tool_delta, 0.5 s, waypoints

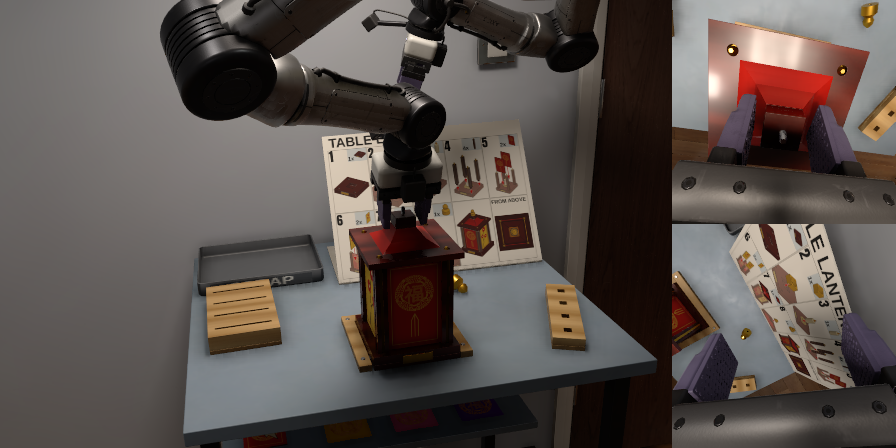R 121 225 1257, -29 94 18, 13 -14 98, 94. L 83 367 967, -6 95 31, 98 0 18, 48. Base. Camera 593, -2 36 93, 100 6 0

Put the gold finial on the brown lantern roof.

R500500500 L512502471501500493500
